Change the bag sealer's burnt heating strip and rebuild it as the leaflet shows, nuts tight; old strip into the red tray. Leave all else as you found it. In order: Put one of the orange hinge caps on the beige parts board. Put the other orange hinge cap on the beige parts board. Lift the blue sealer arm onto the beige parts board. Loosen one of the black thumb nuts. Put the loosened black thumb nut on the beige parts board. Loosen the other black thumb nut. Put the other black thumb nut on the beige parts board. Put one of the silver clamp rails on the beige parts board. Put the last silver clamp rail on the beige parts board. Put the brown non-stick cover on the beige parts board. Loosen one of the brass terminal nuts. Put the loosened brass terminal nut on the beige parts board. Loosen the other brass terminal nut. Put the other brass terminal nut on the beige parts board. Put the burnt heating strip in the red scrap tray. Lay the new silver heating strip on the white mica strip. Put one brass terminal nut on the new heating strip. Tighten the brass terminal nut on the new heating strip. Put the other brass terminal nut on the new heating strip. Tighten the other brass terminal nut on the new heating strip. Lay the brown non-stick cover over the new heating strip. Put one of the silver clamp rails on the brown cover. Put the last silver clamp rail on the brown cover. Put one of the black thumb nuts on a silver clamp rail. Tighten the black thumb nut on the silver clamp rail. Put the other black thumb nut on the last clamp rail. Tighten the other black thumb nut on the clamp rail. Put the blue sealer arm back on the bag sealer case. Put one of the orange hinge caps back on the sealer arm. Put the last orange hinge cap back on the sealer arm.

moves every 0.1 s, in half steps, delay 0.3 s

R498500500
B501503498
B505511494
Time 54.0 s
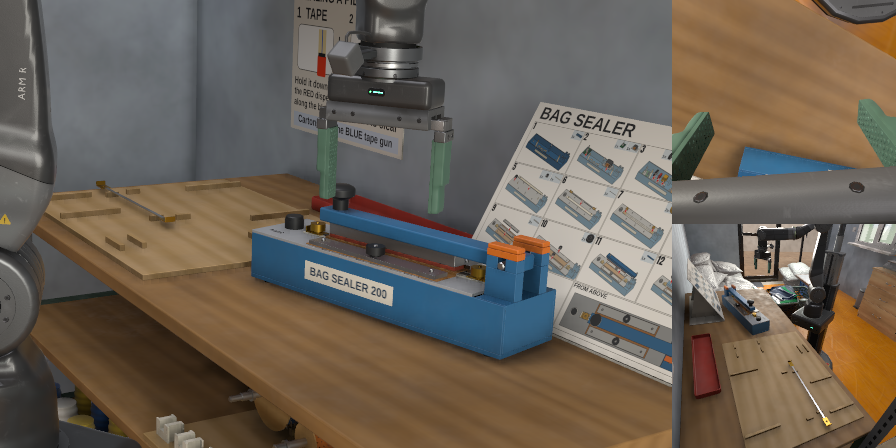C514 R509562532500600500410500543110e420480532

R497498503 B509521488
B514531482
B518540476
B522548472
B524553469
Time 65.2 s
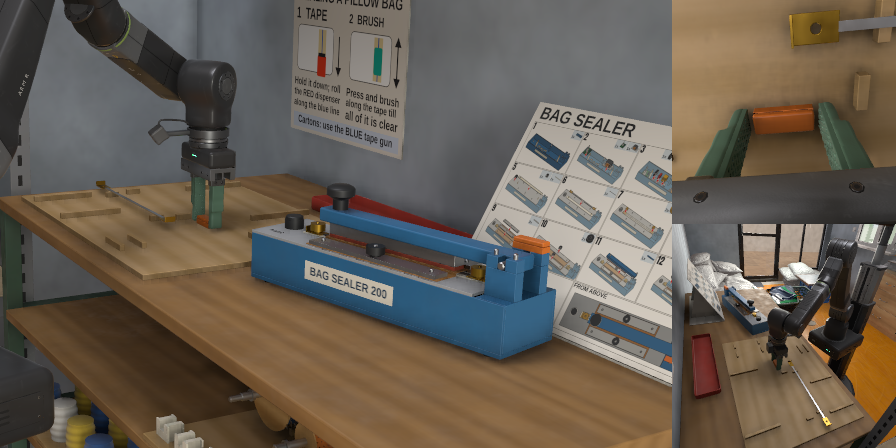C514 R446612705500600500446500584052e398500647

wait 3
R499498496
hold
R500498498
hold
hold
R499476496
R504450493
R520432474
R536428454500498500500
R549432438500496500500
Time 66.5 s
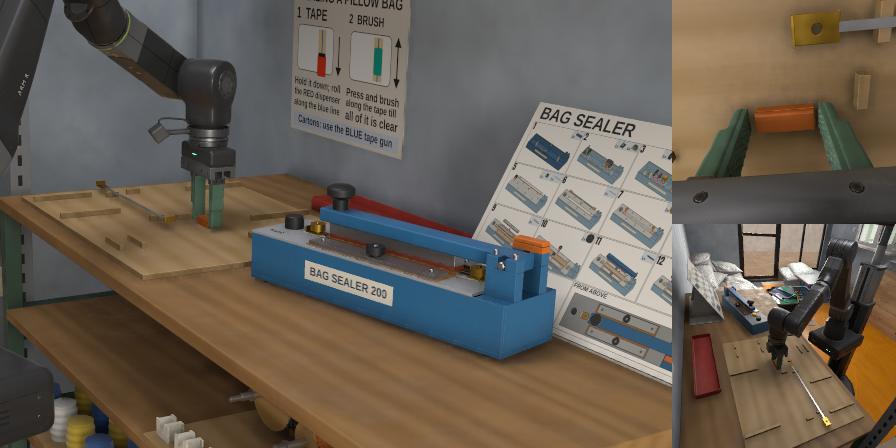C514 R446610705500600500446500584051e397499646

R557442430500496500507
R562450425
R563456422500496500500
R565460420498494499500
R564464418498496499500
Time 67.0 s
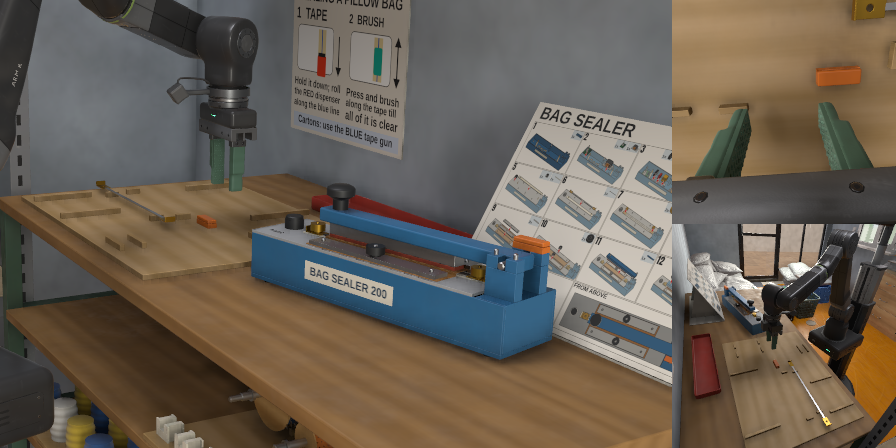C514 R457592692500600500444500583051e398493634

R565468420500496500500
R564470418500496500500
R564470418500496498500
R566472418500496498500
R566474418498496500500
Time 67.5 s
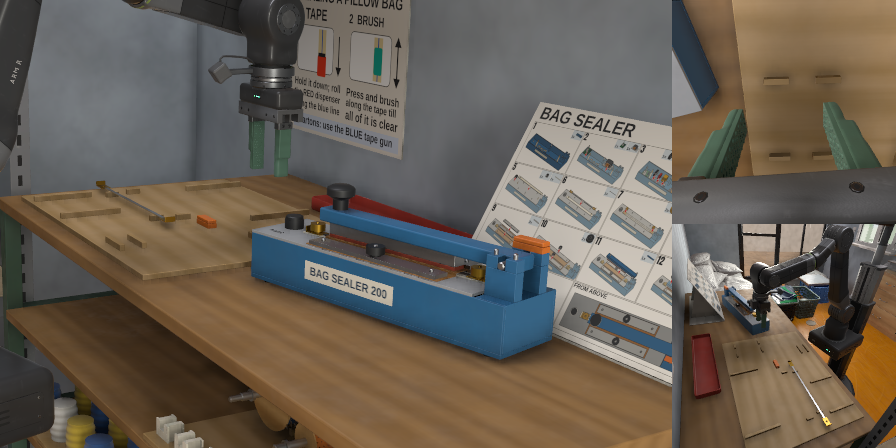C514 R475582670499600500441499581058e402490623

R566478418498496500500
R566478418500496498500
R564480418500496498500
R566480418500496498500
R566482418500496500500
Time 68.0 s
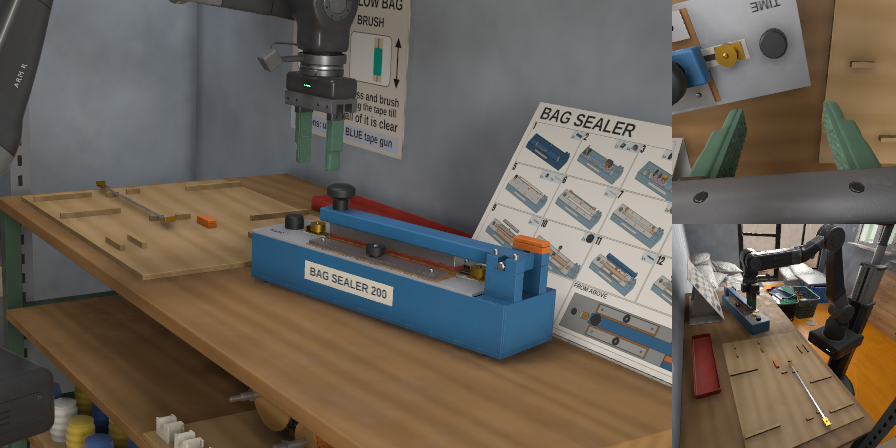C514 R494575647499600500438499578058e411491616

R566484418500496500500
R566486418498496499500
R566486418498496499500
R564488418500496498500
R565490416500496498500
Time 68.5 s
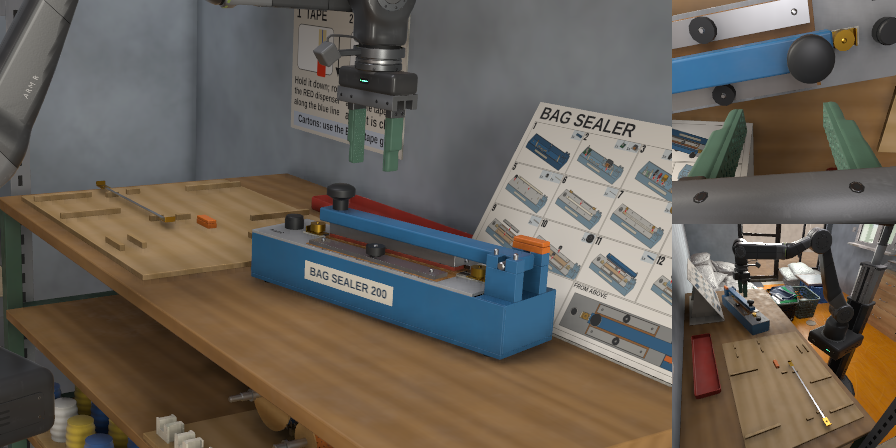C514 R513570624499600501435499576058e423496610

R565492416500496500500
R566498418500496500500
R564502418500496498500
R563508420500496498500
R558514428500496498500
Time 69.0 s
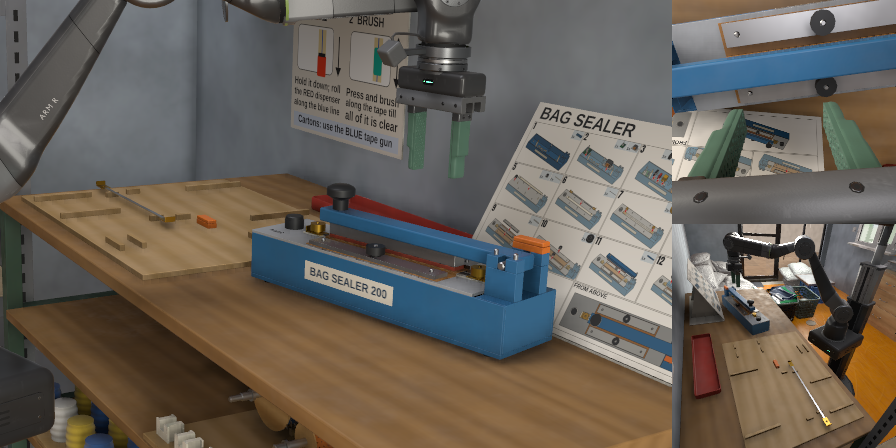C514 R532567601499600500432499573058e440507602

R541522449
R520526472500498500500
R505514488
hold
hold
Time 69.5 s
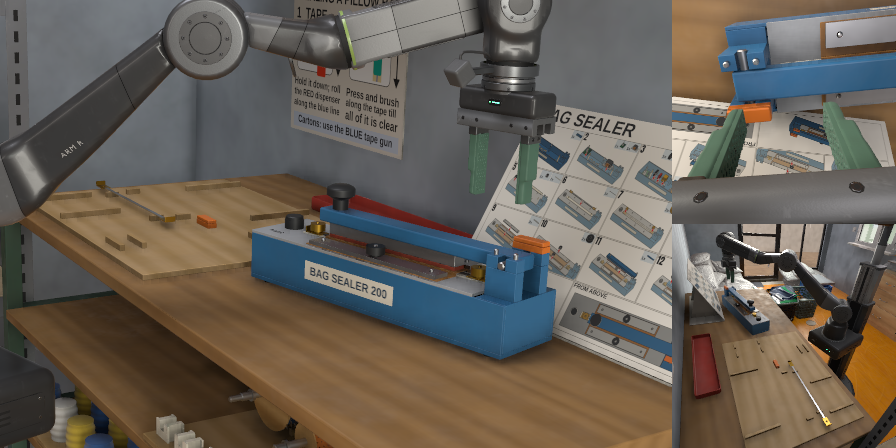C514 R549571581500600500429500571058e458526594

hold
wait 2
R496498501
R494498501
hold
hold
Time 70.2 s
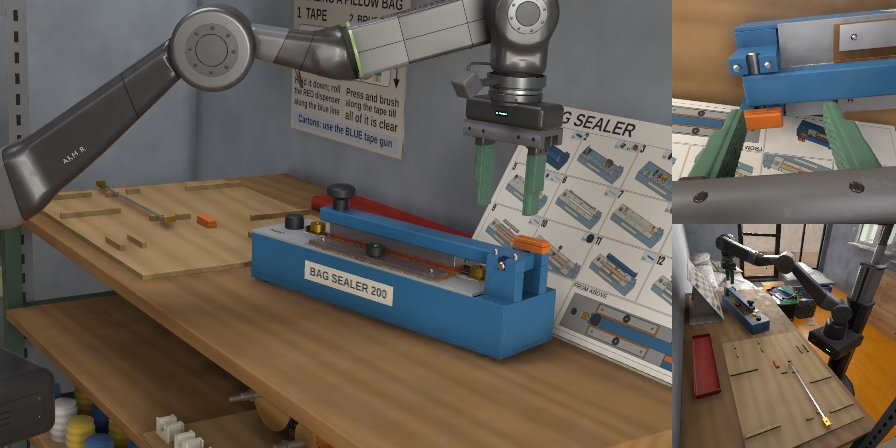C514 R550573579500600500429500570058e459529593

R498498500
hold
hold
hold
Re498486500
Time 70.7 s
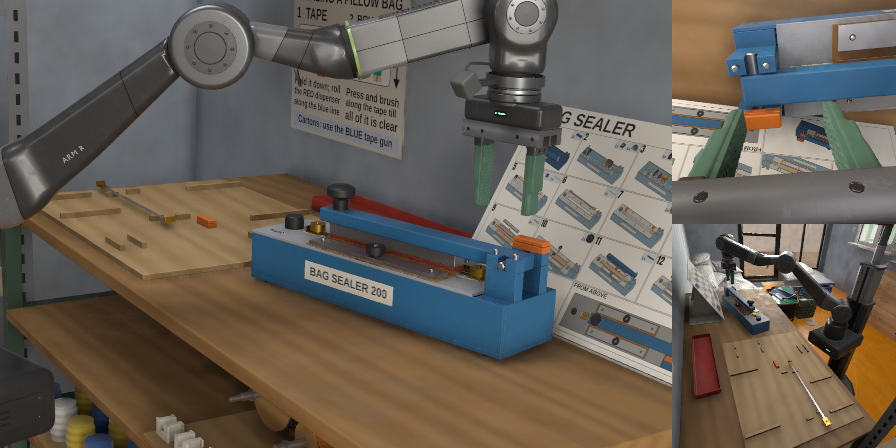C514 R550573580500600500429500570058e459528593

Re498476500
Re498472500
R498502500e498472500
Re498468500
Re498464500
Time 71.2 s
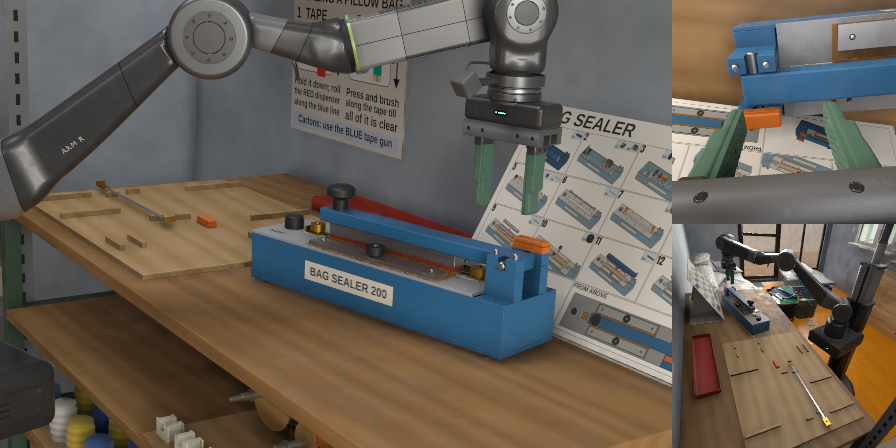C514 R550573580500600500429500570058e458525593

R496498499e500462500
Re500462500
Re502464500
Re504466501
Re504466501
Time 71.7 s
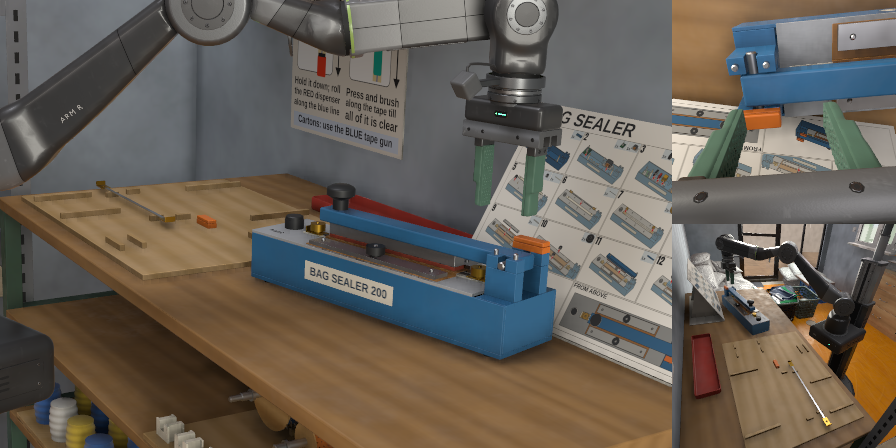C514 R549573580500600500429500570058e458515593

Re504466501
Re504468501
Re506470500
R498496500e506472500
Re504476501
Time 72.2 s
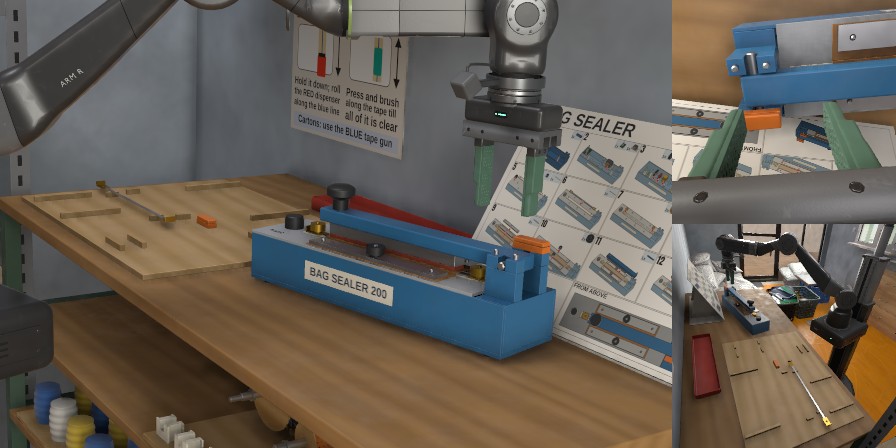C514 R550573580500600500429500570058e458505593

Re504482501
hold
Re502492500
R496496499
hold
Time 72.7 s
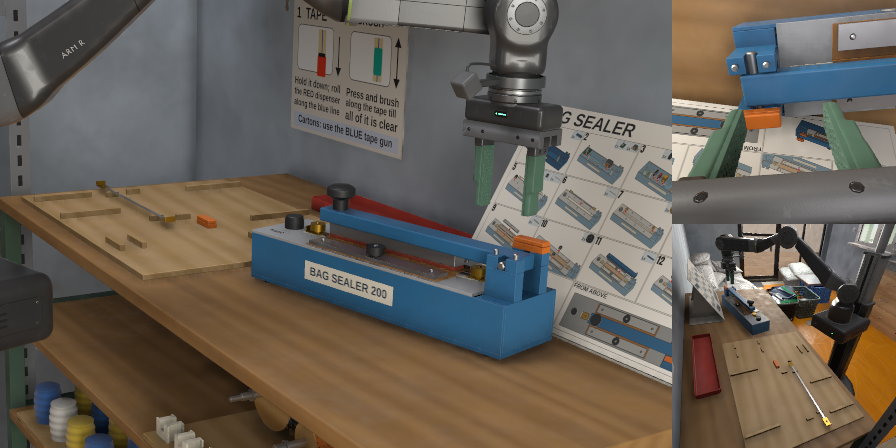C514 R550573580500600500429500570058e459497593

hold
R498496500
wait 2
R502484500
R512472499
R530482497
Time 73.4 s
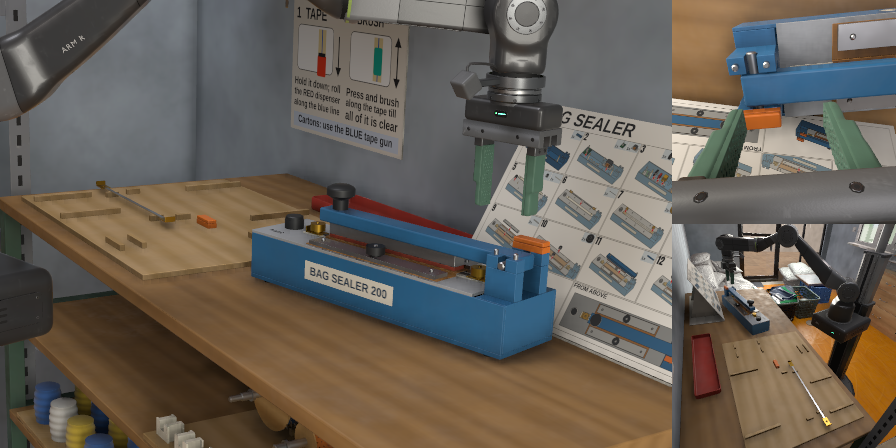C514 R550573580500600500429500570058e460496593

R542498496
R532514496498500499500
R512518499
R500510500
hold
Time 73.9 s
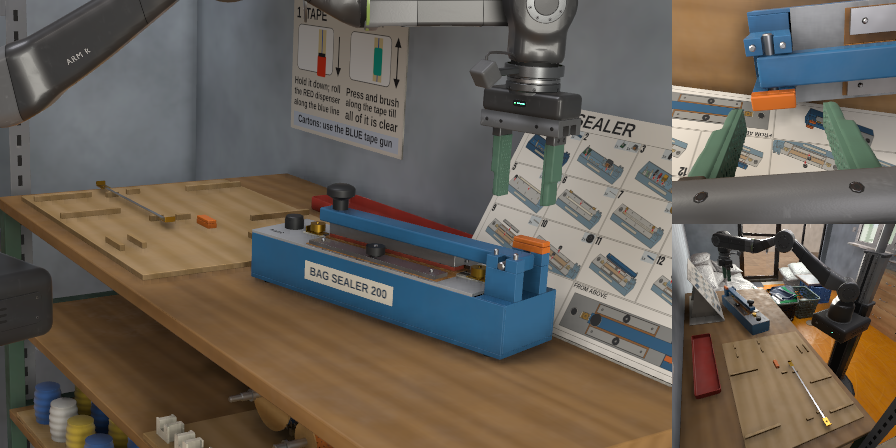C514 R556570579500600500429500570058e465504593

hold
hold
R496514501502500500500
R496532501502500501500
R498538500
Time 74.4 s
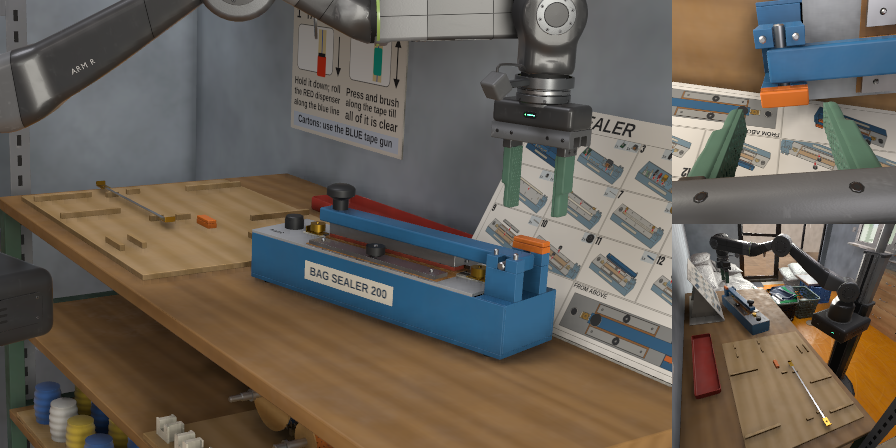C514 R558573579500600499429501570058e466508593

R498536500
R496528501
R496520501
hold
hold
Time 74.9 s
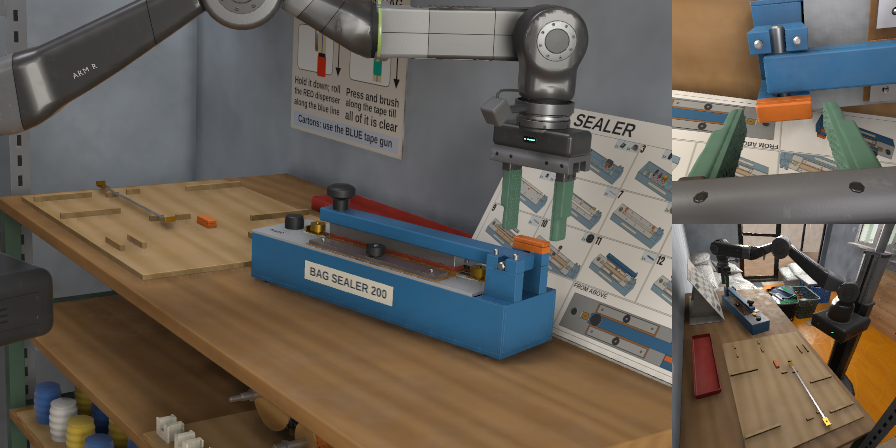C514 R558581579499600500429499570058e467510593

R498498499500500500460
R498498499500500500460
R496498501500500500460
R496498501
hold
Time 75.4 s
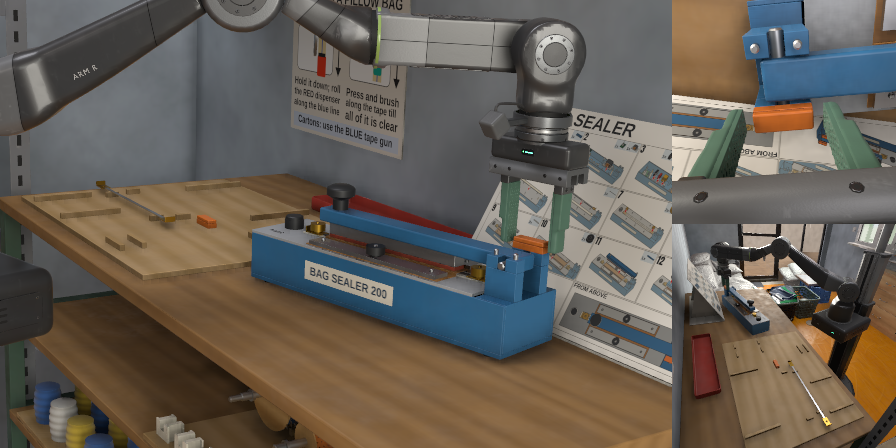C514 R558584579499600500429499570058e468511593

R496498499500500498460
R496498499500500498490
R496498501500500500490
R496498501500500500490
hold
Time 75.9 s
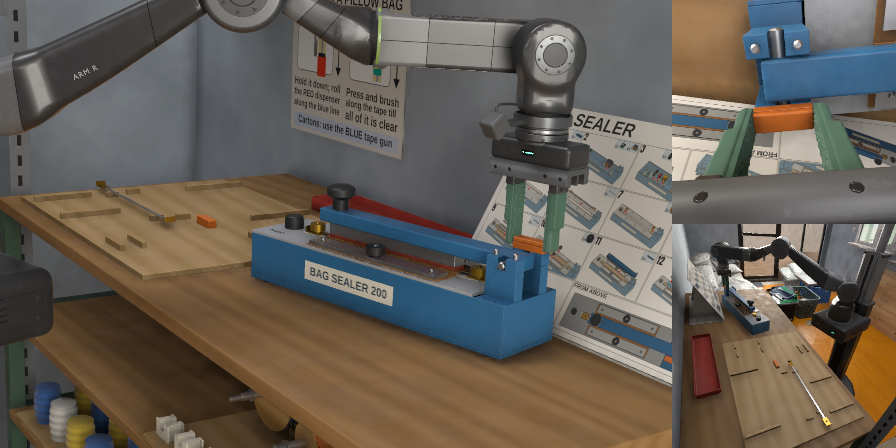C514 R558584579500600500429500570043e468510593

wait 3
R496486499
R496476499
R498470499
R496472501
R492474508
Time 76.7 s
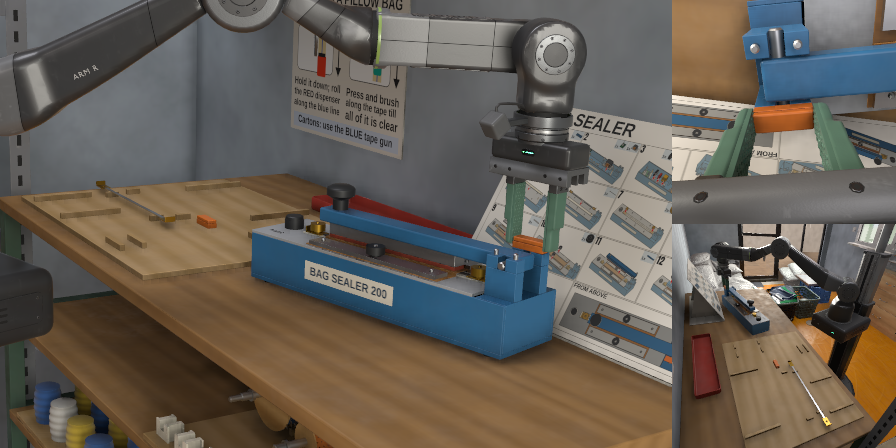C514 R558583579499600500429499570043e468510593

R481478521
R464486544500502500500
R448494563500504500500
R438500575
R435506580500504500500
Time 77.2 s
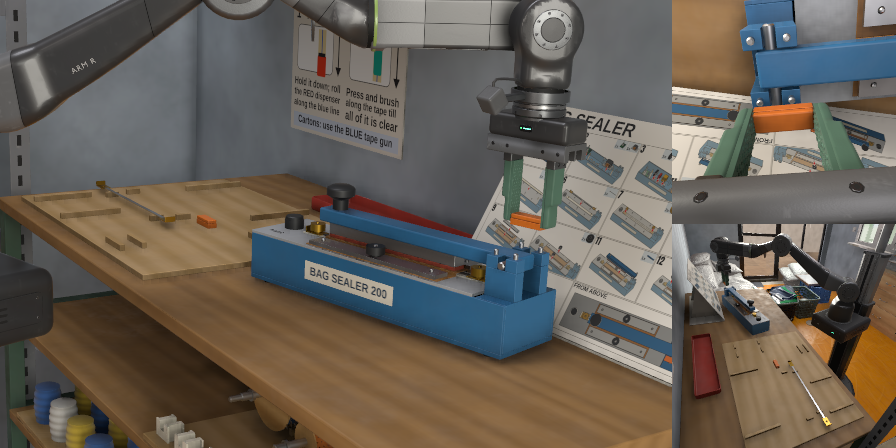C514 R557577581499600500428499570043e465506594

R434510582500504500500
R434510582500504500500
R434512582500504500500
R434512582502504500500
R434514581502504500500
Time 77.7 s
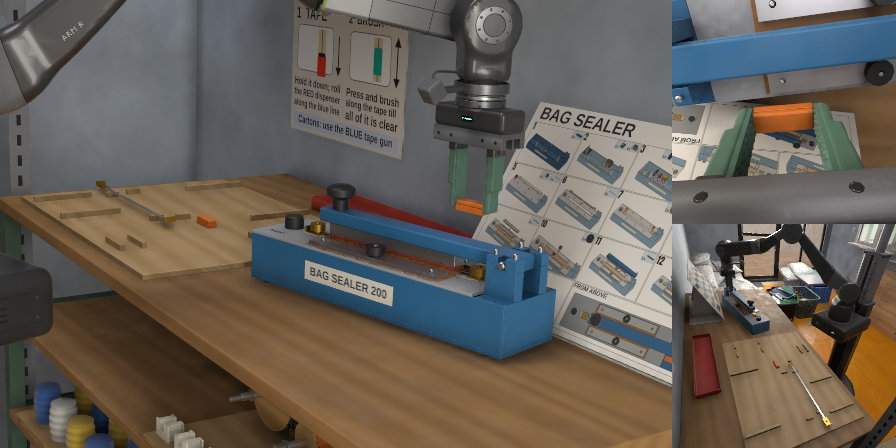C514 R541578602500600500431500572043e453488605

R434514581500504502500
R434516582500504502500
R436516582500504500500
R435516580500504500500
R434516581500504500500
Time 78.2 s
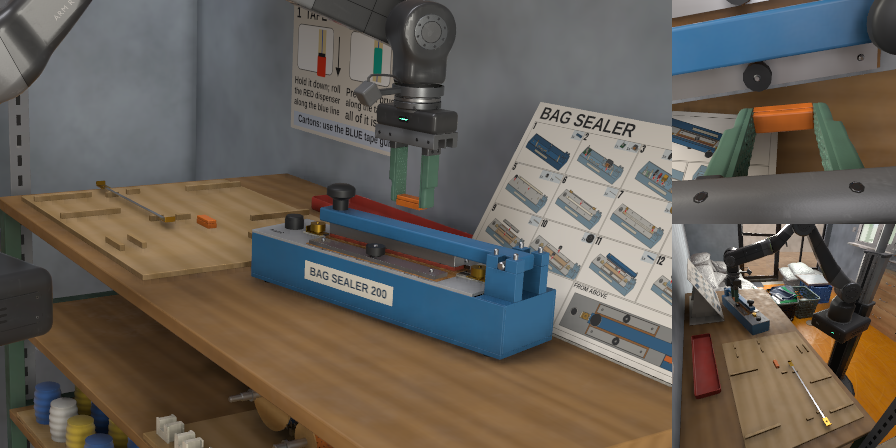C514 R523582625500600500434500575043e442479615

R434516581502504500500
R434518581502504500500
R435520580500504500500
R436520582500504500500
R436520582500504502500
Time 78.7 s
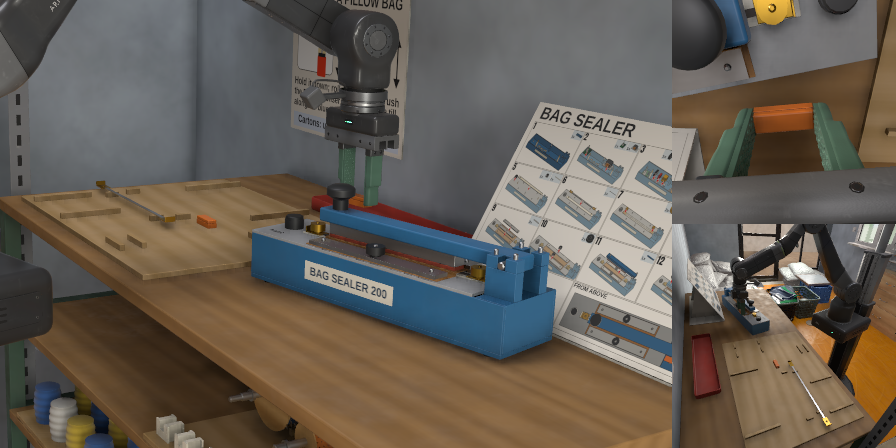C514 R505588648500600500437500578043e433475626

R435520580500504502500
R435520580502504500500
R435522578502504500500
R435524578500504500500
R437524580500504500500
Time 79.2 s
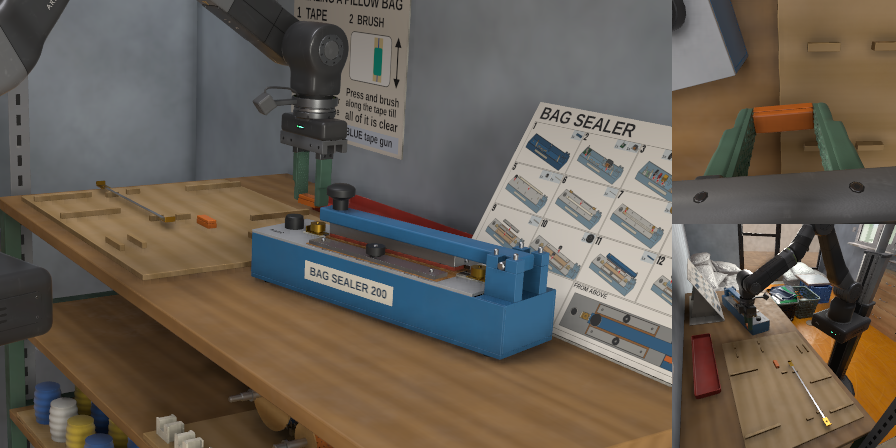C514 R488594671500600500440500580043e425475639

R437524580502504500500
R437526578502504501500
R439528577
R442530572500502500500
R452526557500504500500
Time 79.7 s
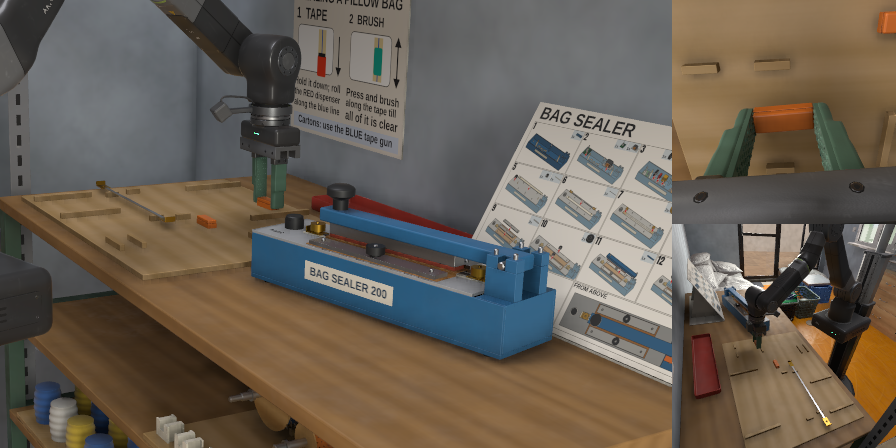C514 R470601693500600500444500583043e417479652

R467524539
R484522518
R495520503
R500510498
R500502498502500500510
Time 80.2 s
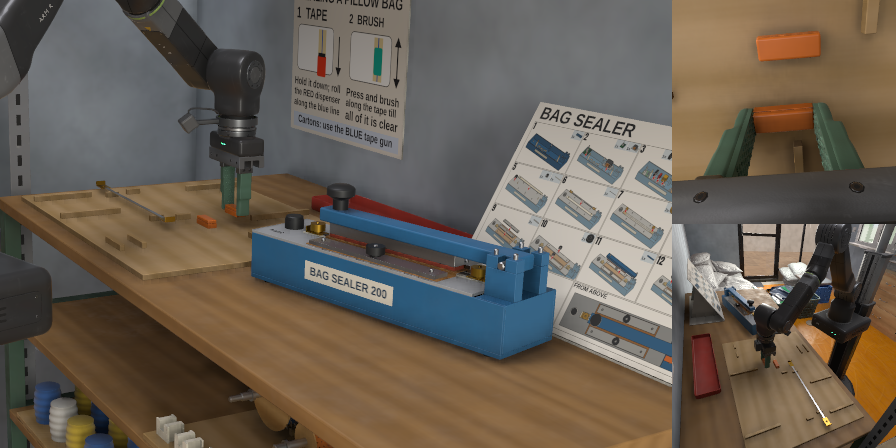C514 R457609711500600500446500584043e410485663

R500500498500500500508
hold
hold
hold
hold
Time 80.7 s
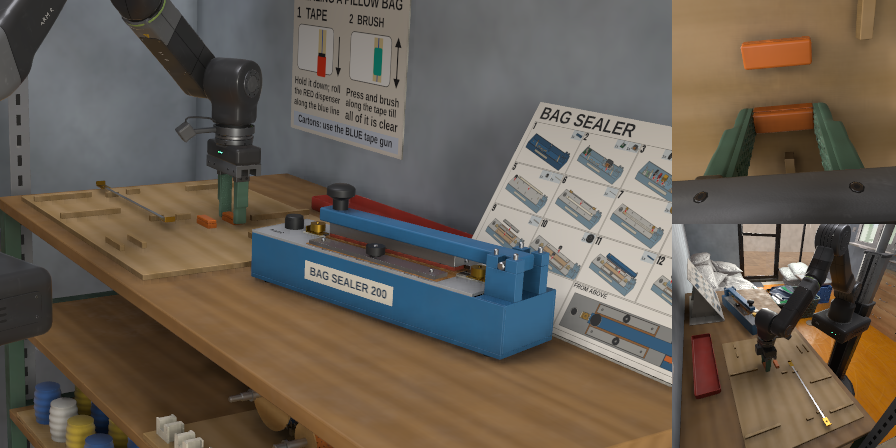C514 R456612712500600500446500584043e411487665

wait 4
R501498496
R503498495
hold
hold
hold
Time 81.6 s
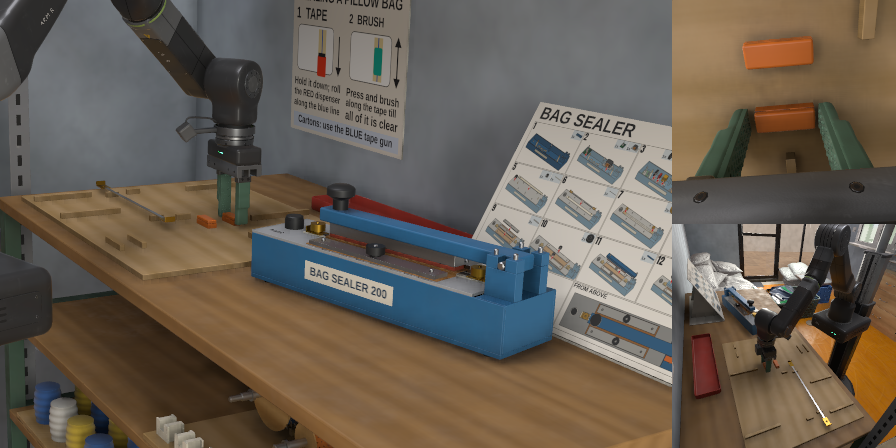C514 R456612711500600500446500584051e411487665

R500478494500498500500
R507454486500494500500
R520438466502484500500
R533436444500474500495
R544440427500468500500
R548448420500464500500
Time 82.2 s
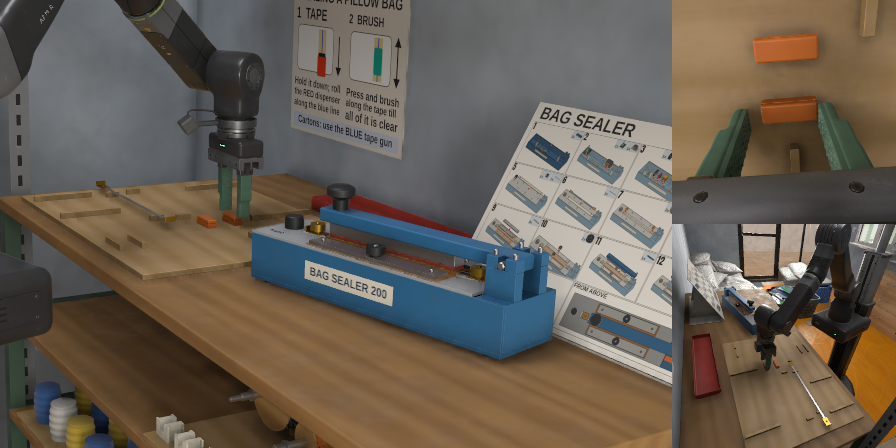C514 R457607710500600500444500583051e410484662

R551454417500462500500
R551458415500460500500
R550462413498458499500
R553464415498458499500
R553466415500460500500
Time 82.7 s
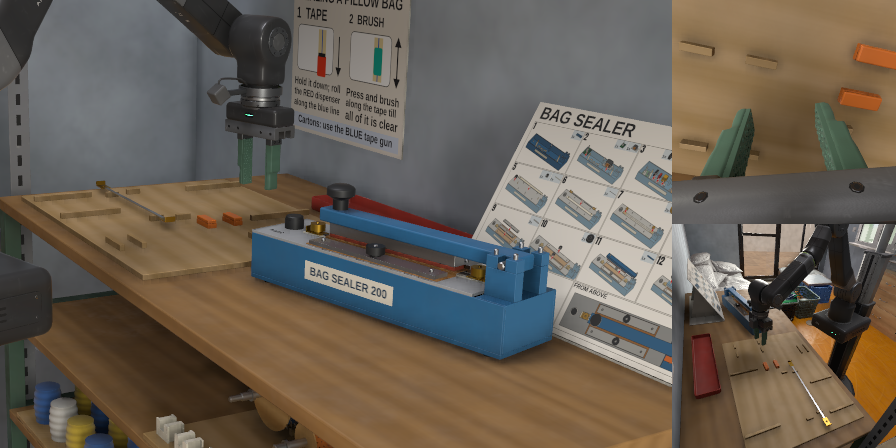C514 R469592691500600501421499562046e414473647

R552468413500460500500
R552470411500458498500
R554472412500458498500
R554474412498458500500
R552476413498458500500
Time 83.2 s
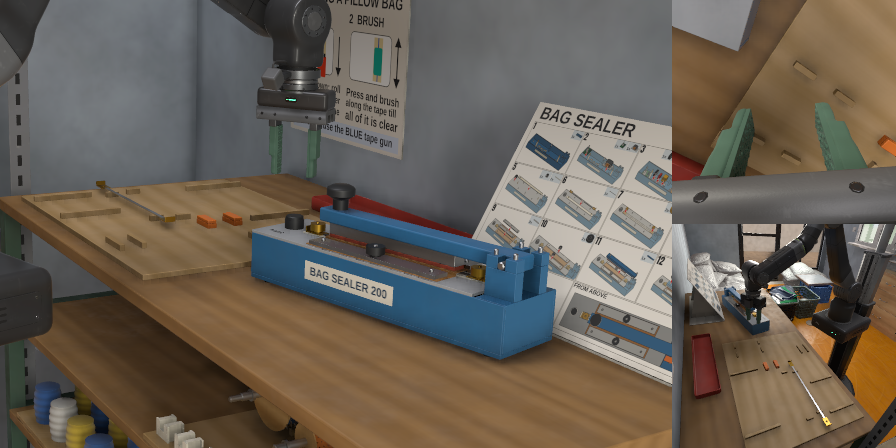C514 R484582667499600501404499526046e419468633

R552476411500458498500
R554476410500458498500
R554480410500456498500
R552482413500456500500
R552482413500458500500
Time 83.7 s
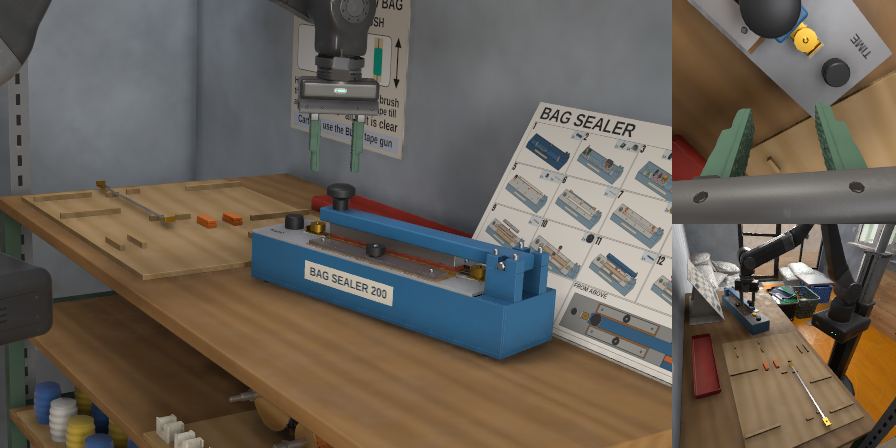C514 R500575642499600500401499486046e425467621

R554486410498458499500
R550490413498458499500
R546494420500462498500
R534504440500472500500
R521510462500482500500
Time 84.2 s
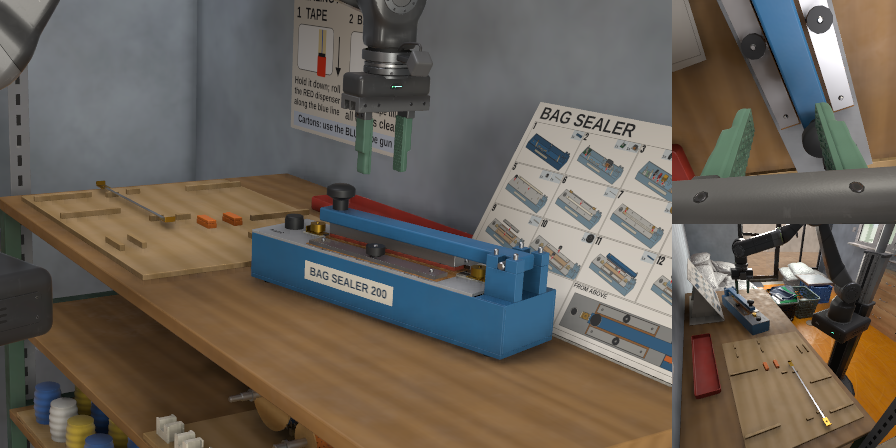C514 R515571617499600500415499447046e433470610

R508506484500490498500
hold
hold
hold
hold
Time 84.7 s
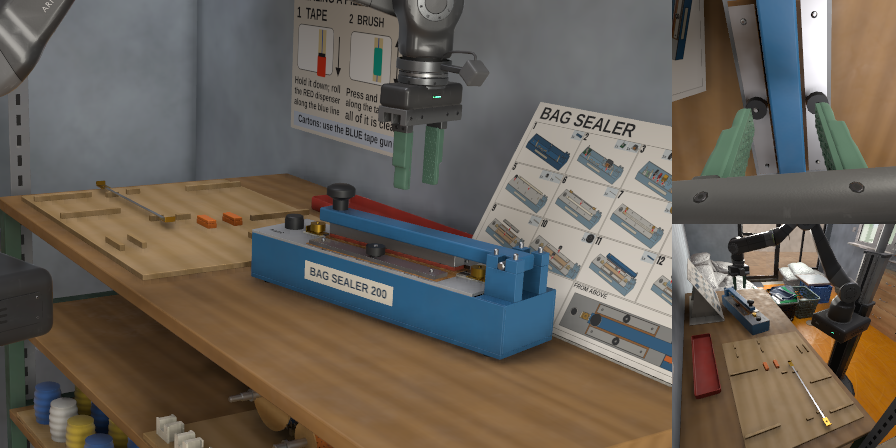C514 R524572603499600500430500428046e440474604

hold
R496498501
hold
R496498501
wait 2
R496516501
R496534501
R498546499
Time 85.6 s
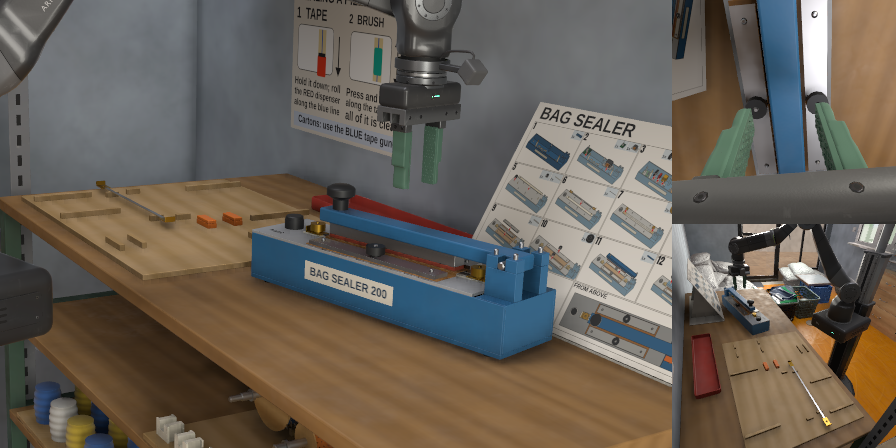C514 R524572604500600500430500428046e440474604

R498550499
R496548499
R496538499
R496530499
R498520500
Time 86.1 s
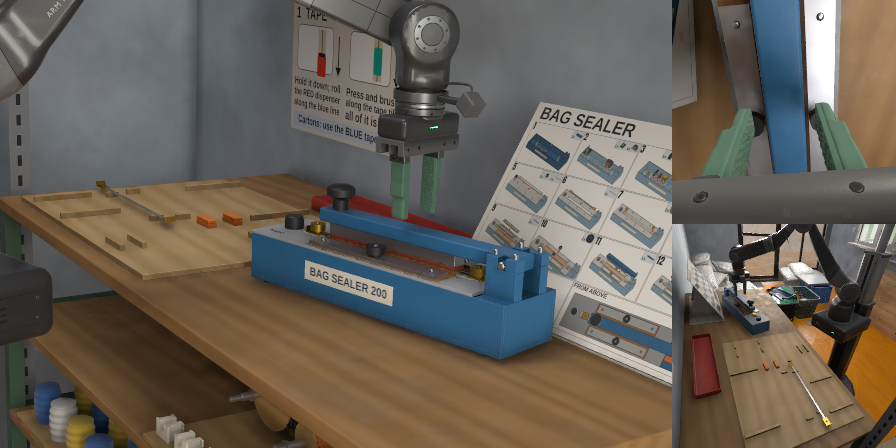C514 R524583603500600500430500428046e443477605

R498508500
hold
hold
R498498500500500500460
R498500500500500500460
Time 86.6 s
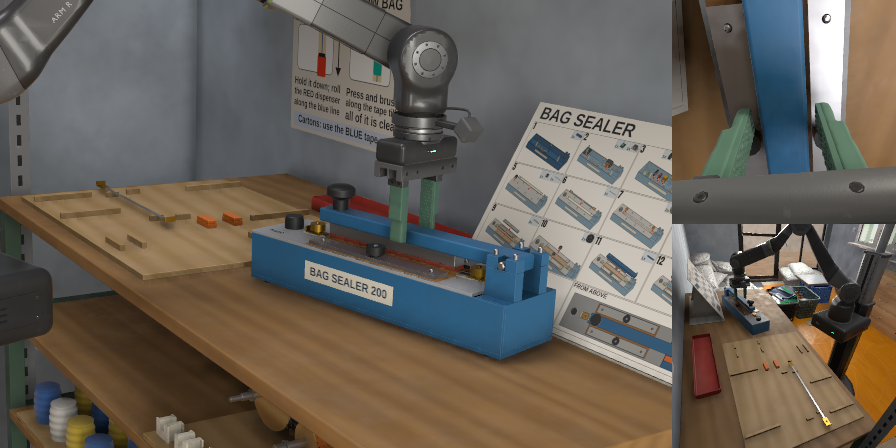C514 R524589603500600500430500428046e446480605

R496498501500500500460
R496498499
R498498499500500500468
hold
hold
hold
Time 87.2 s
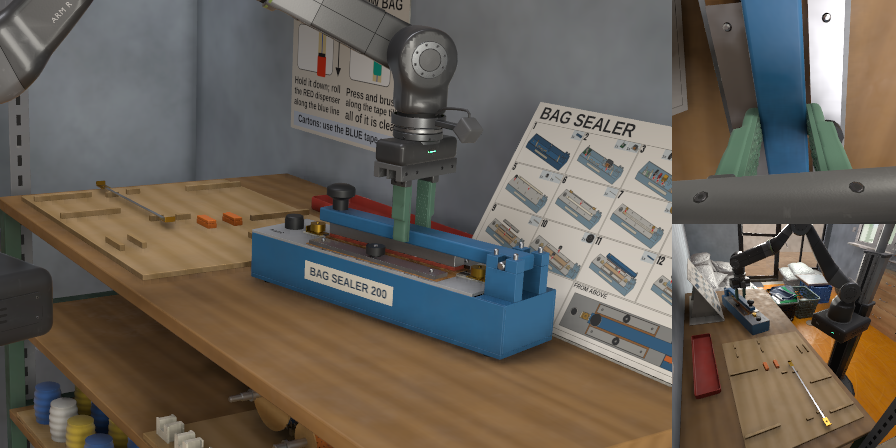C514 R524589604500600500430500428033e446480605

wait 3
R498480500
R498462500
R496450501
R493448504
R481452532500502498500
R468462564500504500500
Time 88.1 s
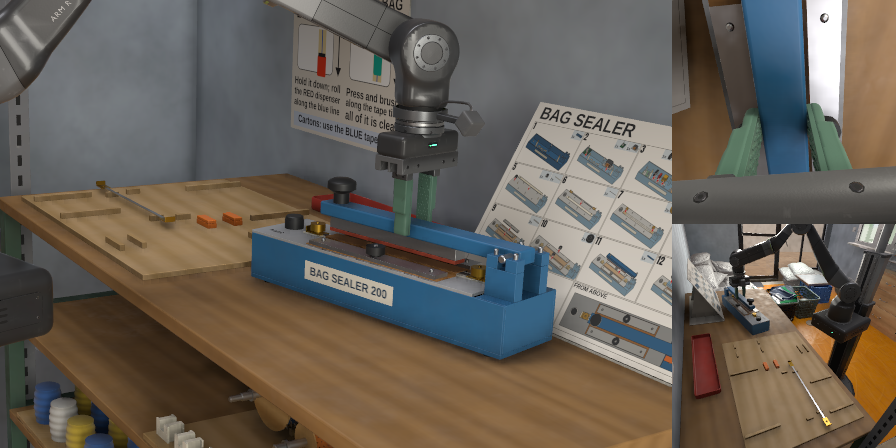C514 R524586604499600500430499428033e445479605

R457476585500504500500
R453488594500504500500
R450494597500504500500
R450498597502504500500
R452502597502504500500
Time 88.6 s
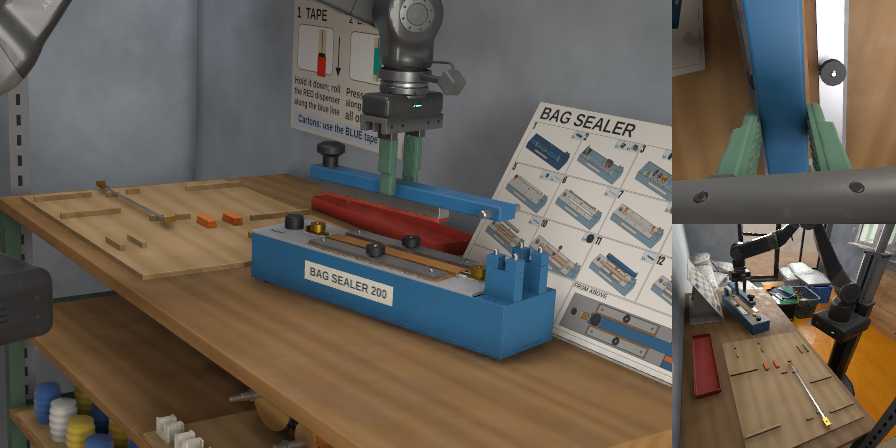C514 R518576616500600500429500430033e437472610

R452504597500504502500
R450504597500504502500
R450506595500504500500
R450506595502504500500
R452508597502504500500
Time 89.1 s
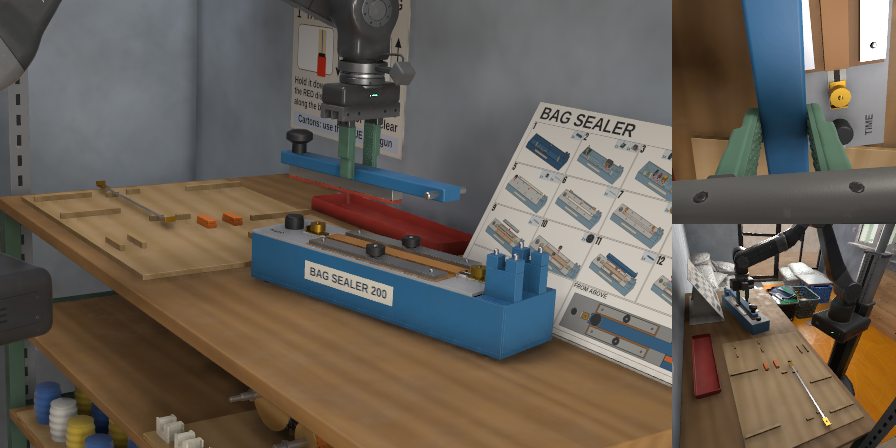C514 R505577643500600500426500433033e429470622

R452510597500504500500
R452512597500504500500
R451512595
R451512595502504501500
R451514595
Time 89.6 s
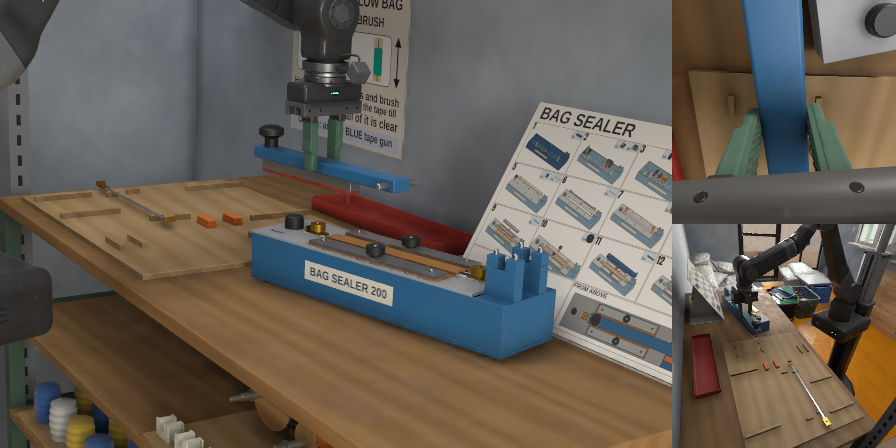C514 R492580670500600499423500437033e422471635

R453514594500504500500
R453516594500504500500
R453518594502504500500
R453520592502504500500
R453522592500504500500
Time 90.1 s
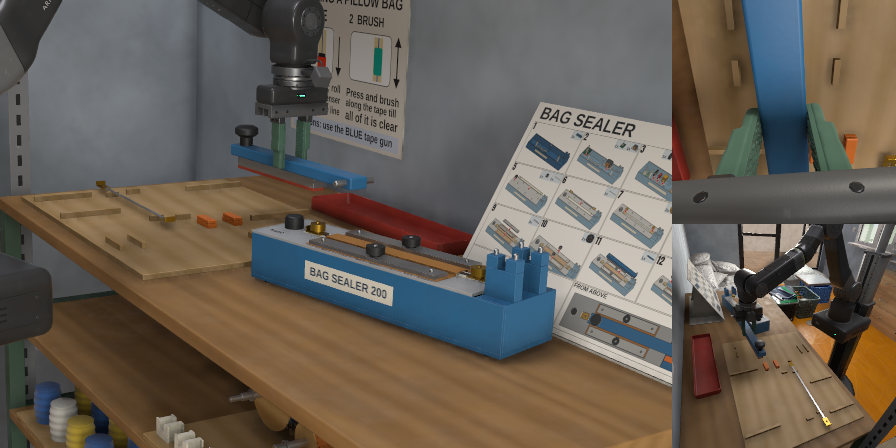C514 R479585697500600499420499440033e417477649

R453524592500504500500
R455526592502504500500
R456532587502504500500
R459536582
R468538562502502501500
